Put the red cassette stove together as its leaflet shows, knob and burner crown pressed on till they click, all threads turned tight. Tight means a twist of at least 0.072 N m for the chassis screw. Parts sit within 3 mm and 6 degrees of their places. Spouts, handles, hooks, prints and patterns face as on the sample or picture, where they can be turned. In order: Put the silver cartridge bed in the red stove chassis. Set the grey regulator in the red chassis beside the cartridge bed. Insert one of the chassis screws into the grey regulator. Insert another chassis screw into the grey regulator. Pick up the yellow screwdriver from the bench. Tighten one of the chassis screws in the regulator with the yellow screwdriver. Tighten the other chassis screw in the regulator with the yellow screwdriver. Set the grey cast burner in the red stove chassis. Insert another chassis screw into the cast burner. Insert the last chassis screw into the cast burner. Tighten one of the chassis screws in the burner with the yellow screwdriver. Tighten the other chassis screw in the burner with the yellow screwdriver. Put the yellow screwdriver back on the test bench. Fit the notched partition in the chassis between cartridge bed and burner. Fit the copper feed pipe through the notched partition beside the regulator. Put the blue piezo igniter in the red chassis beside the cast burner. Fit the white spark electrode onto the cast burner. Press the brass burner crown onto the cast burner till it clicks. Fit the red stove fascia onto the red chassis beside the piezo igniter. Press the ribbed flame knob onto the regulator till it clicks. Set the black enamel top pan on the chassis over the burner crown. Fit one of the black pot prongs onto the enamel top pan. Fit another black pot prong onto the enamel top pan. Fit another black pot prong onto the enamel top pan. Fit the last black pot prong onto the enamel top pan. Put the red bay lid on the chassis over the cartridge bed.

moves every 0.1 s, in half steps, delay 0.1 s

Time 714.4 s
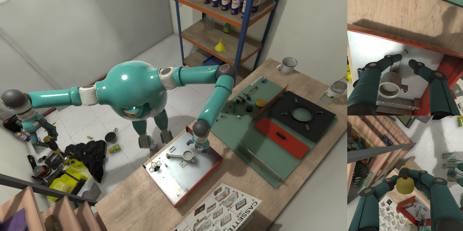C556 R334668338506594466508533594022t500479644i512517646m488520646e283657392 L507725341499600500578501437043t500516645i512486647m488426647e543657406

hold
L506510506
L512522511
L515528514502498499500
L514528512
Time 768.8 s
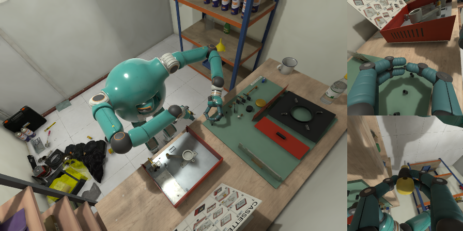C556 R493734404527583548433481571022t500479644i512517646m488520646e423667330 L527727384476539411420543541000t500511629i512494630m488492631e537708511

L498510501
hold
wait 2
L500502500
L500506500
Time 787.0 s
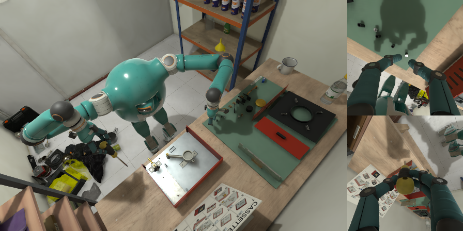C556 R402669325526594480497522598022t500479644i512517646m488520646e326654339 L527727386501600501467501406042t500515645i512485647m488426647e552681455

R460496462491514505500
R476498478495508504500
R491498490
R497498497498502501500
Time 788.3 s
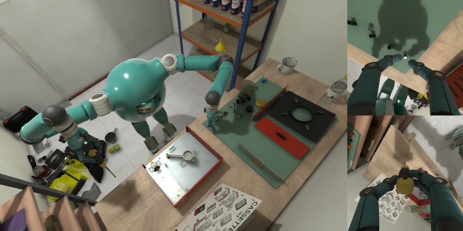C556 R394668318520594472505527596022t500479644i512517646m488520646e323656342 L526733386501600501467502406042t500515645i512485647m488426647e552684454

L500516500
L500516500
L500512500
L500508500
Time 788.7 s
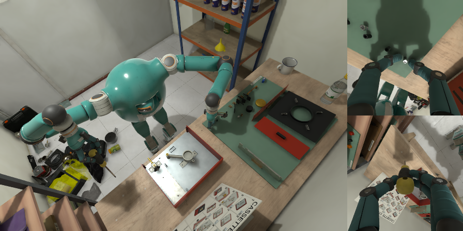C556 R394668318520594472505527596022t500479644i512517646m488520646e323656342 L526736385501600501467501406042t500515645i512485647m488426647e552686454

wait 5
L501504502
L501500502
L501496502
L500492500
L500488500
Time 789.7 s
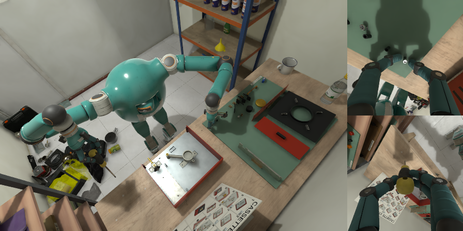C556 R394668318520594472505527596022t500479644i512517646m488520646e323656342 L526736386501600501467501406042t500515645i512486647m488426647e552685454

L500490500
hold
hold
hold
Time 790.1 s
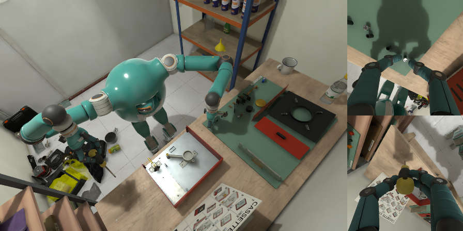C556 R394668318520594472505527596022t500479644i512517646m488520646e323656342 L526734386501600501467501406042t500515645i512486647m488426647e552685454

hold
hold
L502498499
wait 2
L500500500501500502500
hold
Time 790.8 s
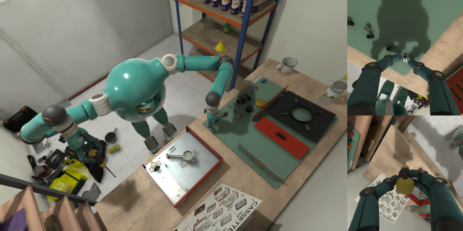C556 R394668318520594472505527596022t500479644i512517646m488520646e323656342 L526734386501600501466501406042t500515645i512486647m488426647e552685454

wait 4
L500502500
hold
hold
hold
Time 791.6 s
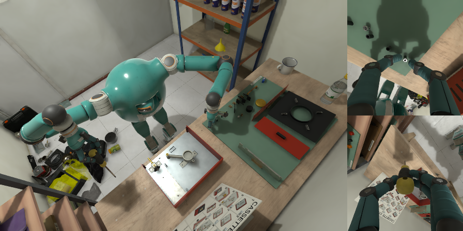C556 R394668318520594472505527596022t500479644i512517646m488520646e323656342 L526734386501600501466501406042t500515645i512486647m488426647e552685454

hold
hold
L500498500
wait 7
L500502500
hold
hold
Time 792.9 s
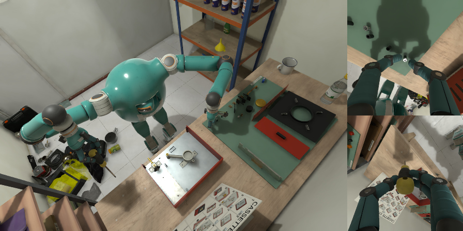C556 R394668318520594472505527596022t500479644i512517646m488520646e323656342 L526734385501600501467501406042t500515645i512486647m488426647e552685454

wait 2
Lt500498500i500501500
hold
Li500501500
Lt500498500i500501500
Li500501500
Lt500498500i500501500
Li500501500
Lt500498500i500501500
Li500501500
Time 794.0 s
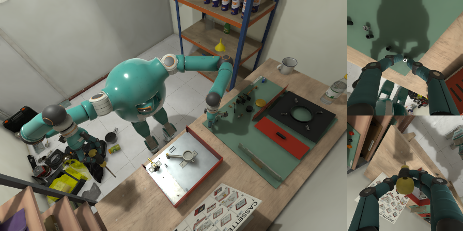C556 R394668318520594472505527596022t500479644i512517646m488520646e323656342 L526734385501600501466501406038t500512645i512487647m488426647e552685454

Lt500498500i500501500
Li500502500
hold
Lt500498500
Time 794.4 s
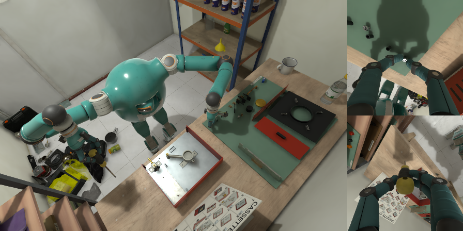C556 R394668318520594472505527596022t500479644i512517646m488520646e323656342 L526734385501600501466501406036t500510645i512488647m488426647e552685454

Li500502500
hold
hold
Li500503499
L500498500
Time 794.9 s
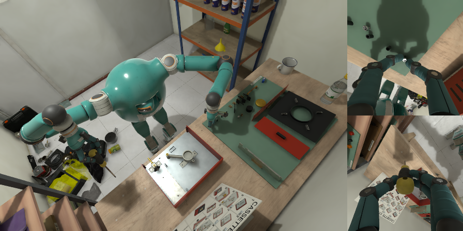C556 R394668318520594472505527596022t500479644i512517646m488520646e323656342 L526734385501600501466501406034t500509646i512489647m488426647e552685454

L500494500
L502488499
L502480499e500484500
L500474500
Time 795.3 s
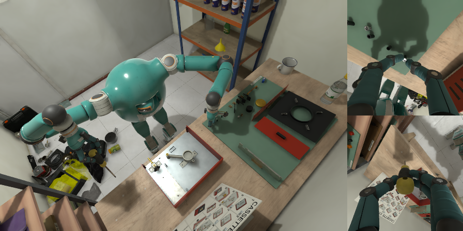C556 R394668318520594472505527596022t500479644i512517646m488520646e323656342 L526732385501600501466501406034t500509646i512489647m488426647e552683454

L498470501
L500474500
hold
L500496500
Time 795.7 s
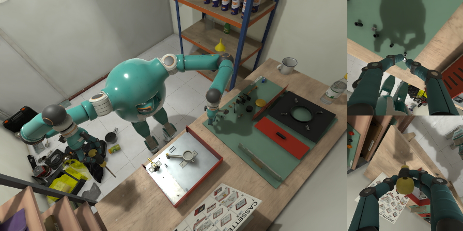C556 R394668318520594472505527596022t500479644i512517646m488520646e323656342 L526726386501600501467501406034t500509646i512489647m488426647e551681454

hold
hold
hold
L496496493500496500500
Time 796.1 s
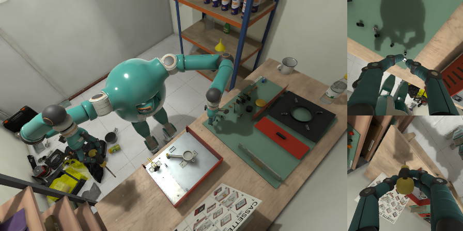C556 R394668318520594472505527596022t500479644i512517646m488520646e323656341 L526726386501600501467501406034t500509646i512489647m488426647e551681454

L491490486499488498500
L482478472501476497500
L476466457502466499500e487476447
L466460442502454499500e481464437
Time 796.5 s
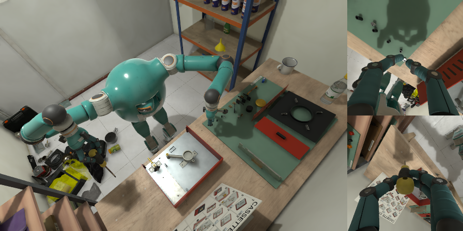C556 R394668318520594472505527596022t500479644i512517646m488520646e323656342 L523722380501600502483502402034t500509646i512489647m488426647e550678446

L459458433502446499500e471454425
L455462426501440497500e464452421
L454466423501436497500
L452478423502436499500
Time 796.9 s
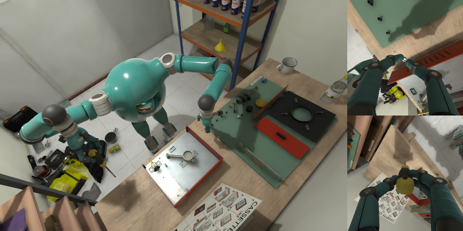C556 R394668318520594472505527596022t500479644i512517646m488520646e322656342 L513713364501600504527504404034t500509646i512489647m488426647e542669429

L454484423502436499500
L454496423502436499500
L455508426500438500500
L463526436500448500500
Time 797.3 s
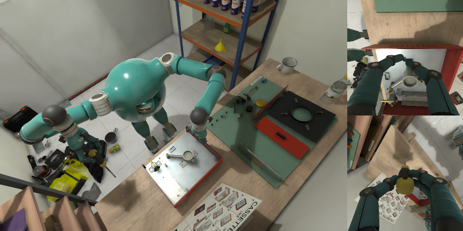C556 R394668318520594472505527596022t500479644i512517646m488520646e322656342 L504712349498600506564505423034t500509646i512489647m488426647e534668416

L472546452500460500500
L482564470500474500500
L491570486500488500500
L499556496
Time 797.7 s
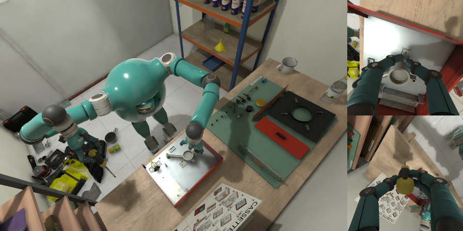C556 R394668318520594472505527596022t500479644i512517646m488520646e322656342 L498725340497600506582506444034t500509646i512489647m488426647e526674406

L500536500
L500518500
hold
hold
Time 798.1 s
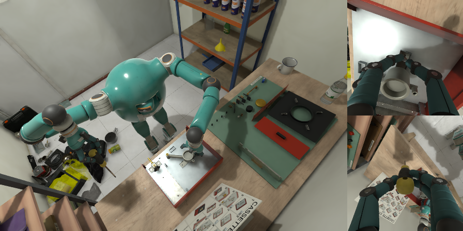C556 R394668318520594472505527596022t500479644i512517646m488520646e322656342 L498730339497600506582506443034t500509646i512489647m488426647e526677406

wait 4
L501502502
L499504503
L498508501
L500508500
